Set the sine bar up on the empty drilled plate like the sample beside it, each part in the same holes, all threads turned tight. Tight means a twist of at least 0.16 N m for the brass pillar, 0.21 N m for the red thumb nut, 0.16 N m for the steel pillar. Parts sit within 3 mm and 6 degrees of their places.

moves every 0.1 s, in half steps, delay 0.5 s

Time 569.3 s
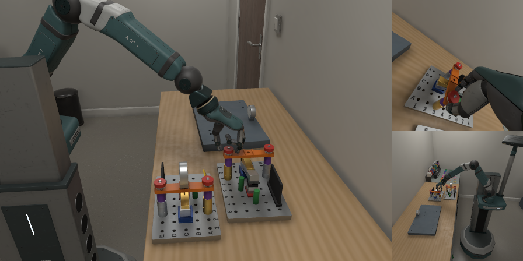C528 R522618445500600500597500477020t516522624i515572626m506543574e420519465

Rt501512497i502488496
Ri501489497m500500497
Ri501489497m500500497
Rm500500497
Rm500500497
Rm500500497
hold
Rm500500497
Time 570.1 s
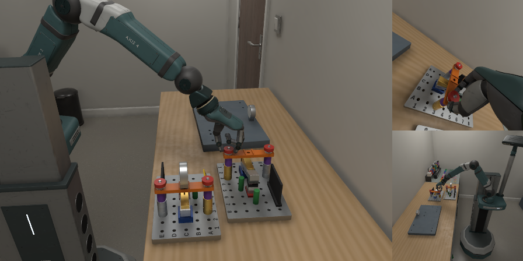C528 R522618445500600500597500477013t515527624i516566625m507543571e420519465

hold
hold
Rm500501498
hold
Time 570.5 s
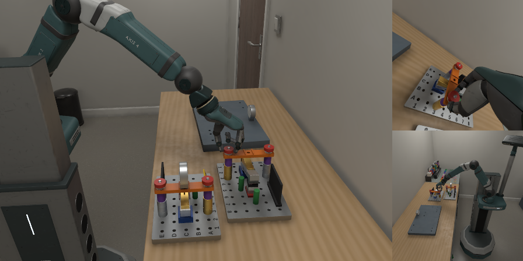C528 R522618445500600500597500477013t515527624i515566625m507544567e420519466

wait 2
Rt501506498i501494498m500500501
Rt500496500i500504500m500500502
Rt498495500i502504500m500499503
Rt492498500i507502500m500499503
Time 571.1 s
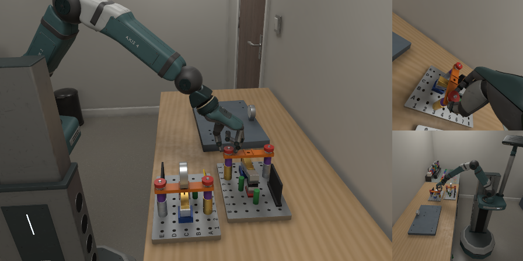C528 R522618445500600500597500477014t515527624i515566625m507545563e420519466

Rt486503500i513497500m500500503
Rt485507500i515493500
Rt490509500i510492500m500500502
Rt499510500i502491499
Rt507512500i495489498
Rt510512499i492488497m500500501
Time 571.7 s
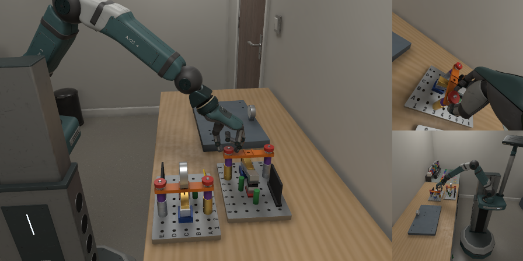C528 R522618445500600500597500477018t509523624i520569625m507544566e420519466

Rt511507500i494491498
Rt511506499i494492497
Rt512506499i494492496
Rt513507498i493492496
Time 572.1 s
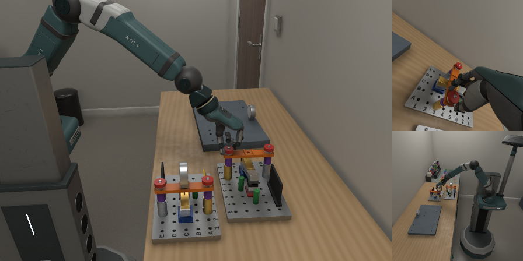C528 R522618445500600500597500477003t499533624i532560625m507544568e420519466

Rt514508498i493492496
Rt514508497i492491496
Rt515509497i493491496m500500501
Rt515511497i495489497
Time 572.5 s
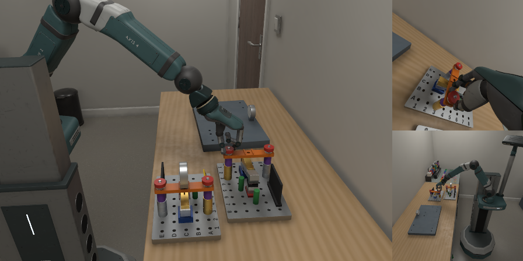C528 R522618445500600500597500477003t501533624i528560625m507544569e420519466

Ri497489497
Rt510498500i497503500
Rt509495501i497505500
Rt507495500i498505500
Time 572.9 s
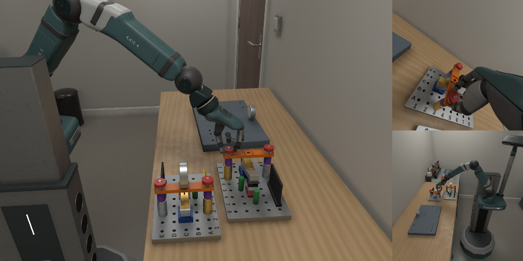C528 R522618445500600500597500477009t505530623i521564625m507544569e420519466

Rt497497500i504503500
Rt488501500i511499500
Rt483506500i516494500
Rt485509500i514492500
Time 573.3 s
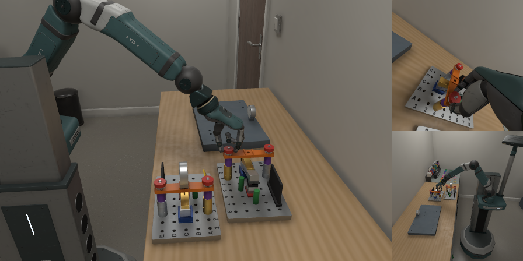C528 R522618445500600500597500477015t511525624i516567625m507544570e420519466

Rt494510500i506491499
Rt504511499i497489498
Rt510513499i492487497
Rt511508499i493490497
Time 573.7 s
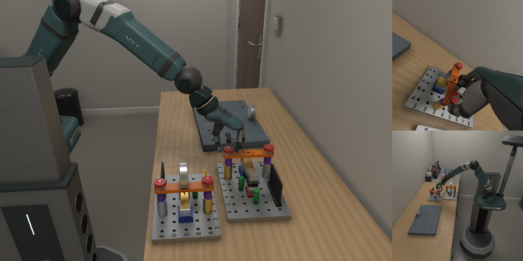C528 R522618445500600500597500477018t507523624i523569626m507544570e420519466

Rt511507500
Ri495491496
Rt511507499i495491496
Ri494491496
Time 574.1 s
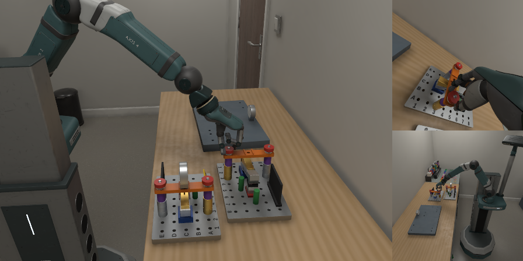C528 R522618445500600500597500477003t499534624i531560625m507544570e420519466

Rt512508498
Rt511508498i494491497
Rt512509498
Rt511509498i495491496
Rt503498500i499502500
Rt501496500i500504500
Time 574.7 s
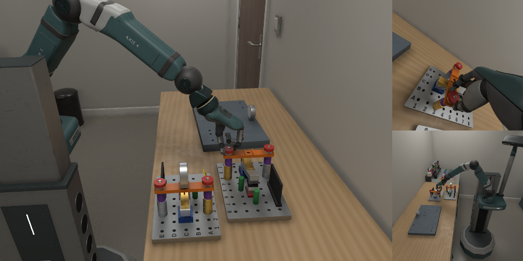C528 R522618445500600500597500477005t502532624i528561625m507544570e420519466

Rt500495500i502505500
Rt498497500i503503500
Rt495500500i505500500
Rt493503500i507497500
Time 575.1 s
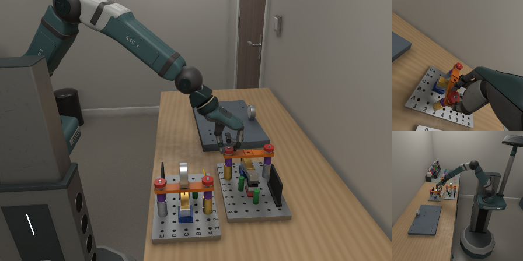C528 R522618445500600500597500477007t504530624i524562625m507544570e420519466

Rt493506500i507495500
Rt497506500i504494499
Rt503508500i498492499
Rt509511499i493489497
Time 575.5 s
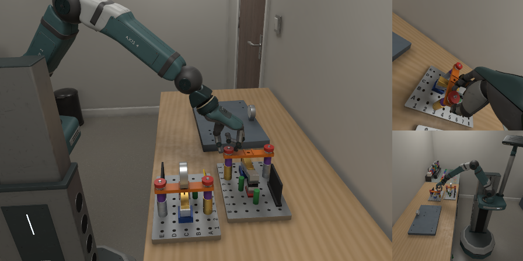C528 R522618445500600500597500477015t504526624i525567625m507544570e420519466

Rt511512499i492488497
Rt511507500i494491497
hold
Ri495491497
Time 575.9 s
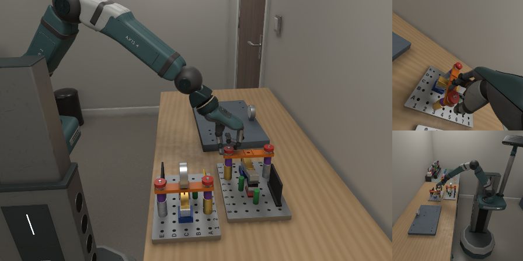C528 R522618445500600500597500477008t496530624i533563625m507544570e420519466

hold
Ri495491497
Rt510508499
Ri495491497
hold
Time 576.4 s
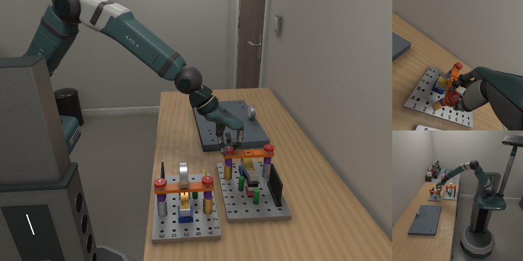C528 R522618445500600500597500477004t501533624i529560625m507544570e420519466

hold
Rt506508499i497492497
Rt501502500i501498499
Rt497497500i503503500
Rt499495500i502504500
Rt503493500i497506500
Rt509493500i491507500
Rt513494500i487506500
Rt499500500i501500500
Rt501500500i499500500m500500502
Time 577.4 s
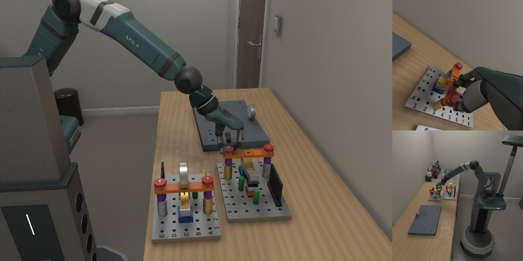C528 R522618445500600500597500477006t500531624i529562625m507544570e420519466

Rt506499500i496501500m500500504
hold
R500500500503504497500
R499500499510516496500i498501500
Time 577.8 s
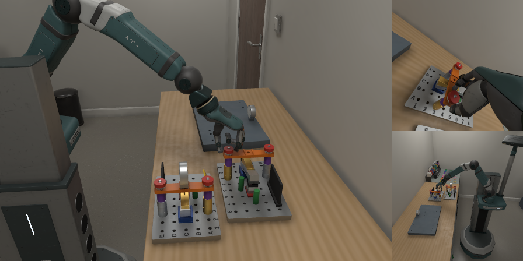C528 R522618445500600500597500477018t508524624i521570625m507544570e420519466

R497498497516524494500
R499498496519528494500i499500500
R497500497516524494500
R499500499509514495500
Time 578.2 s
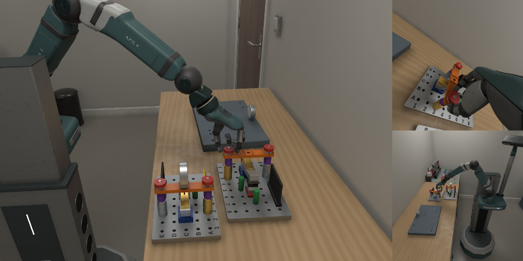C528 R522618445500600500597500477019t513523624i518571625m507544573e420519466

hold
hold
hold
Rt500505500i500495500
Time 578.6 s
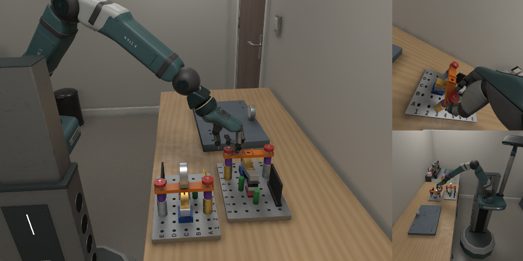C528 R522618445504599510593500463020t515522624i516571625m507544574e419519465

hold
Rt500505500i500495500
Rt500501500i500495500
Rt500501500i500498500
Rt501506498i501494498m500500499
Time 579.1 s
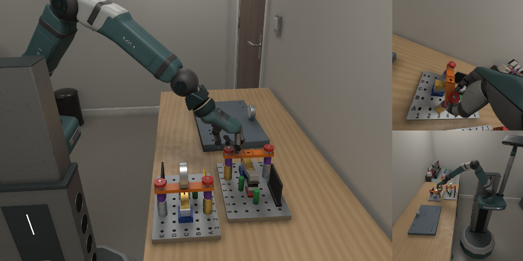C528 R522618445507599513590499457020t515523624i515571625m507544574e419518465

Rt501511497i501490497m500500497
Rt501512497i501489497
Rm500500497
Ri502489497m500500497
Rm500500497
Rm500500497
hold
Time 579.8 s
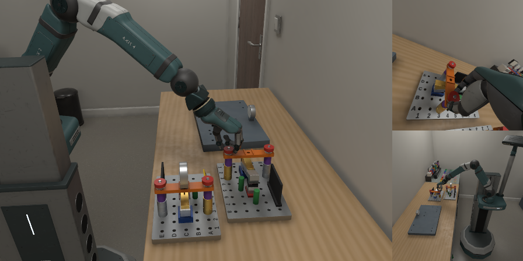C528 R522618445507599513590499457012t515527624i515565625m507544572e419518465

Rm500500497
hold
R500500500m500500497
hold
hold
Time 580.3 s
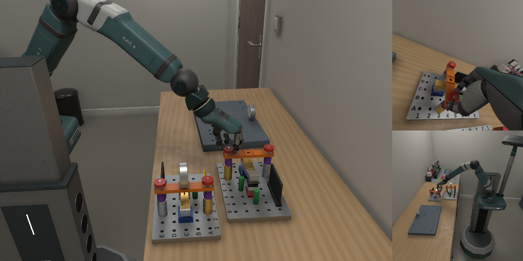C528 R522618445507599513590499457012t515527624i516565625m507544567e419518465

Rm500501499
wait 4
Rt501508498i501492498m500500501
Rt500497500i500503500m500500502
Rt499495500i501505500m500500503
Rt494497500i506503500
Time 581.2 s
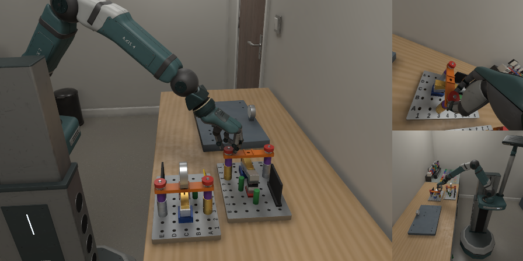C528 R522618445507599513590499457013t516527624i516565625m507545563e419518465

Rt488501500i512499500m500500502
Rt484506500i514494500m500500502
Rt488508500i511492500
Rt496509500i503491499m500500502
Rt505512499i496489498
Rt510513499i492487497
Rt512508499i494491497
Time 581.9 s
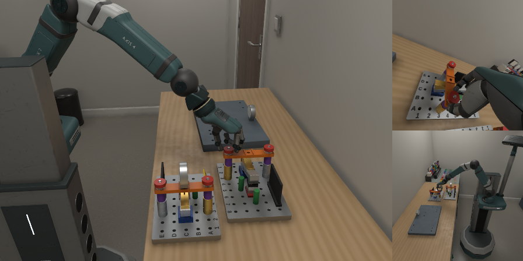C528 R522618445507599513590499457018t509524624i522569625m507545566e419518465

Ri494491497
Rt512507498i494491496m500500501
Rt512508498i493492496
Rt514508498i493492496
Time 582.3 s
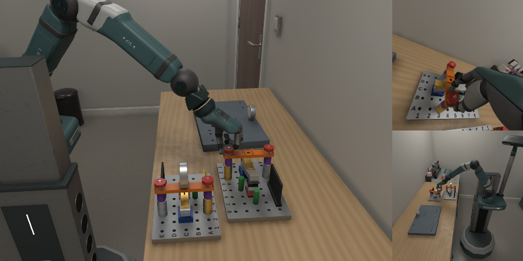C528 R522618445507599513590499457004t500533624i531559625m507545568e419518465

Rt515509498i493491496
Rt516509497i493490496
Rt517510497i494489496
hold
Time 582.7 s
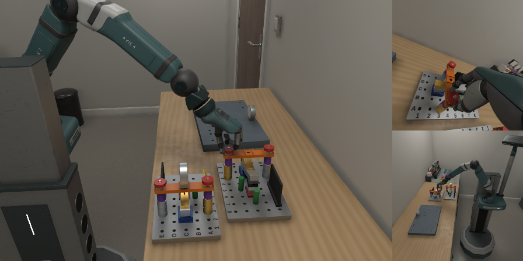C528 R522618445507599513590499457004t501533624i528559625m507545569e419518465

Rt512498501i496502500
Rt511496501i497505500
Rt510496501i498505500
Rt500497500i503502500
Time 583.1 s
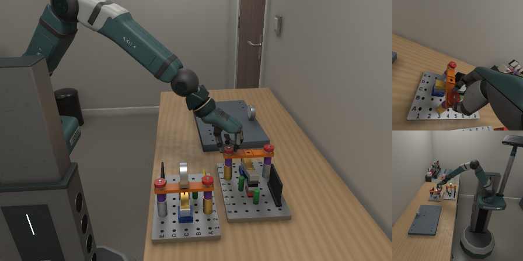C528 R522618445507599513590499457008t503530623i521563625m507545570e419518465

Rt491500500i510500500
Rt484504500i515495500
Rt484508500i514492500
Rt491509499i507492499
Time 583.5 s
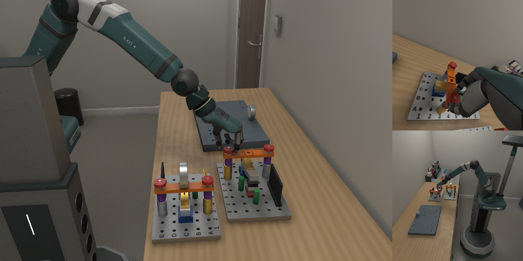C528 R522618445507599513591499458016t514525624i515567626m507545570e419518465

Rt502511499i499490498
Rt509513499i493488497
Rt510512499i492488497
Rt511508500i494490497
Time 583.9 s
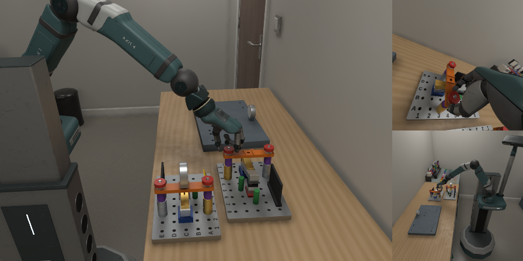C528 R522618445507599513590499457017t507524624i525568626m507545570e419518465

Rt511508499i494491496
Rt512508498i494491496
Rt513508498i493491496
Rt514509497i493491496
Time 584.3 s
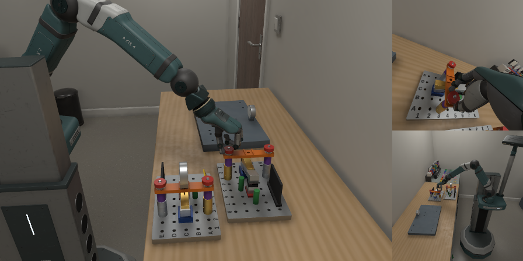C528 R522618445507599513590499457004t500533624i531559625m507545570e419518465

Rt515509497i493490496
Rt515510497i494490496
Rt515511497i495489496
hold
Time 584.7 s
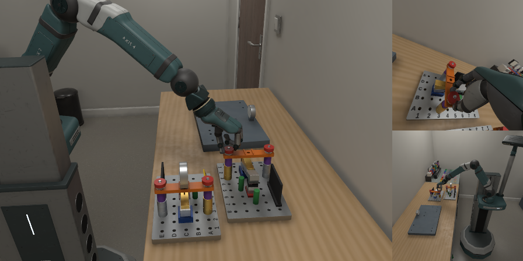C528 R522618445507599513590499457006t502532624i527561625m507545570e419518465

Rt511507499i498492498
Rt511499500i498501499
Rt511494501i498506500
hold
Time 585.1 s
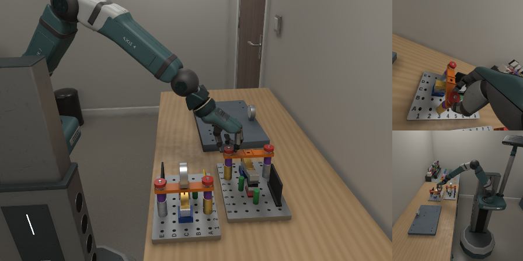C528 R522618445507599513590499457010t505529623i519564625m507545570e419518465

Rt502497500
hold
Rt499500500
Rt500500501
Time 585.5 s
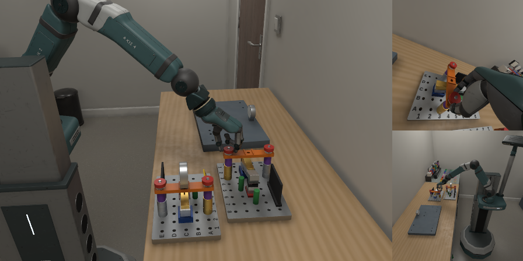C528 R522618445507599513591499458015t512526624i516566625m507545570e419518465

Rt499500500m500499503
Rm499499504
Rm499499504
R500500500496494504500
R500500503487482506500m500500501
R501500504480472507500
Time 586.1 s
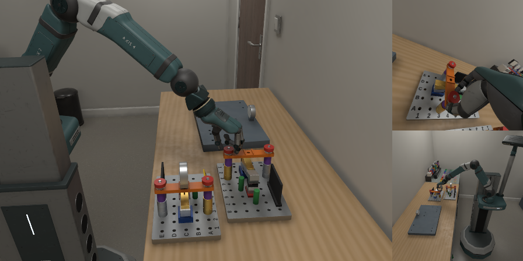C528 R522618445507599513590499457020t516523624i515570625m507545570e419518465

R501498504480468507500
R501500504480468507500
R501500504478468506500
R501500504481474503500
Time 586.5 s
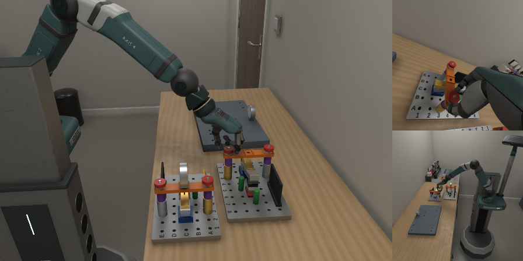C528 R522618445506599512591500458019t515523624i515570625m506543574e419518465

hold
hold
hold
Rt500504500i500495500
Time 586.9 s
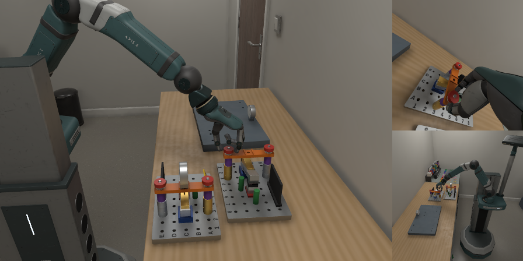C528 R521618445499600498598500479019t515523624i515570625m506543574e420519466

hold
Ri500494500
Rt500503501i500499500
Rt500501500i500496499
Rt500505499i501492498m500500498
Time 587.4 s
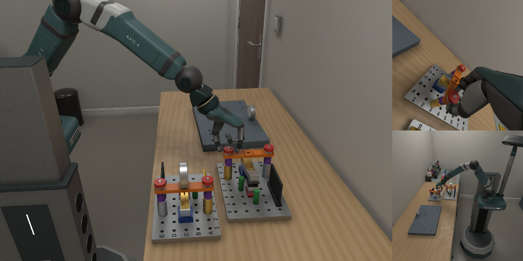C528 R522618445499599490600500491019t515523624i515570625m506543574e420519466

Rt501510497i502487496m500500497
Rt501510497m500500497
Rt501511497i502487496m500500497
Ri501487497m500500497
Rm500500497
Rm500500497
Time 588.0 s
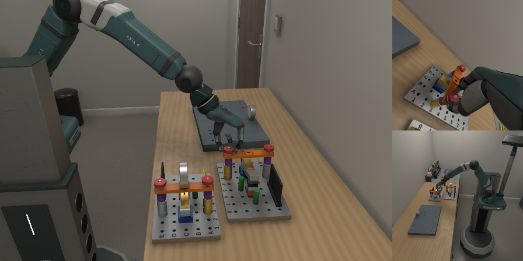C528 R522618445499600490600500490013t515527624i515566625m506544572e420519466

hold
Rm500500497
hold
Rm500500497
hold
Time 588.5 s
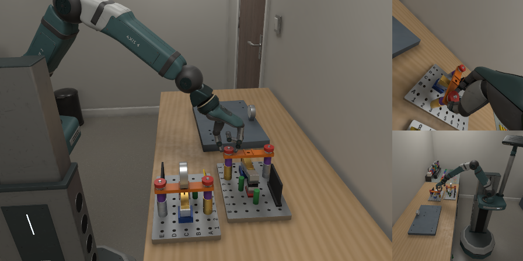C528 R522618445499600490600500490013t515527624i515566626m506544568e420519466

hold
Rm500501499
hold
hold
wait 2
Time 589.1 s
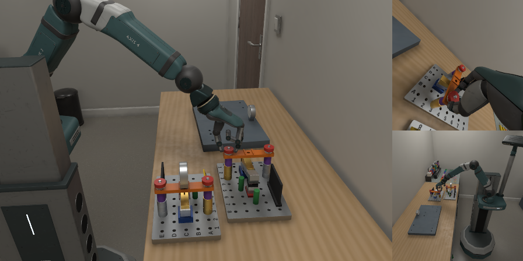C528 R522618445499600490600500490013t515527624i515566626m507544563e420519466

Rt501506498i501494498m500500501
Rt500496500i500504500m500500502
Rt498495500i502505500m500500503
Rt492497500i507502500m500500503
Rt487502500i513497500
Rt485507500i515493500m500500502
Rt490509500i510492500
Rt498510500i502491499m500500502
Rt507512500i495488498
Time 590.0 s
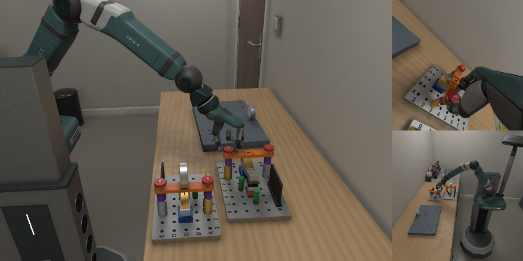C528 R522618445499600490600500490019t514523624i516569625m507545565e420519466

Rt510513499i492487497
Rt510507499i493491497
Rt511506499
Rt512506499i494491496
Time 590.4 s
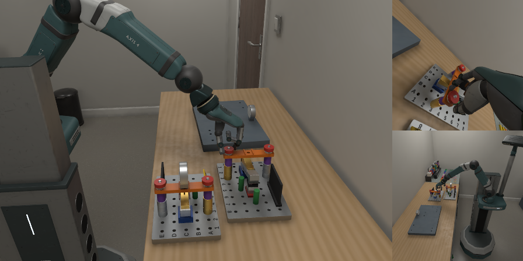C528 R522618445499600490600500490008t498530624i532562626m506545567e420519466

Rt513507499i494492496
Rt514507498i493492496m500500501
Rt516508498i493492496
Rt518508498i493491497
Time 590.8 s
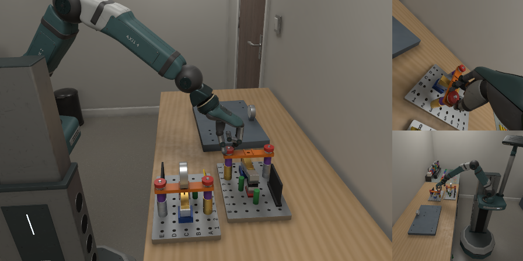C528 R522618445499600490600500490003t500534624i528559626m506545569e420519466

Ri494491497
Rt519510498
Rt514497501i496503500
Rt511493501i498506500
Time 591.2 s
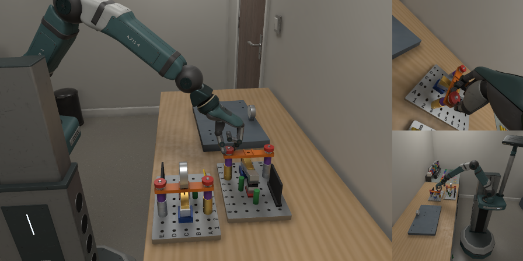C528 R522618446499600490600500491005t499532623i524561625m506545569e420519466

Rt509493501i499506500
Rt498497500i504503500
Rt490501500i511499500
Rt485506500i515494500
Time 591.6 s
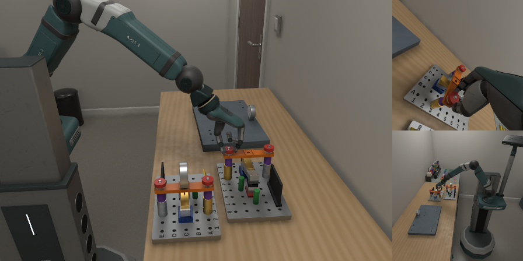C528 R522618445499600490600500491010t505529623i516564625m506545570e420519466

Rt487508500i513492500
Rt494509500i505492499
Rt503511500i497490498
Rt510513499i493487497
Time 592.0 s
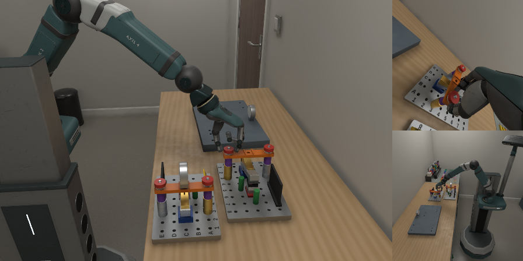C528 R522618445499600490600500490019t511523624i518570626m507545570e420519466

Rt512508500i494490498
Ri494491497
Rt511506499
Rt511507498i493491496
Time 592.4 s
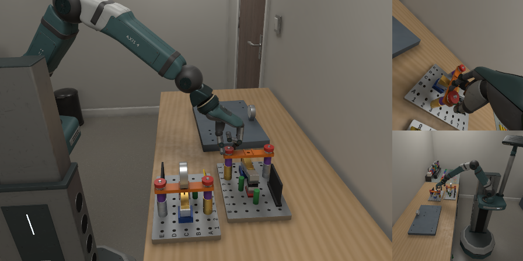C528 R522618445499600490600500490006t498531624i531561625m506545570e420519466

Rt513507498i493492496
Rt515507498i493492496
Rt516508498i493491497
Rt517509498i494491497
Rt518510498i495490497
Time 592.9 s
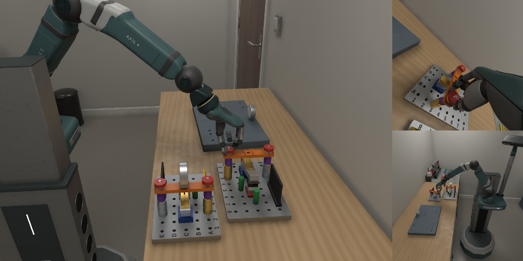C528 R522618445499600490600500490003t501534624i528560626m506545570e420519466

Rt515511498
Rt512505499i499495498
Rt510496501i499503500
Rt510493501i499506500
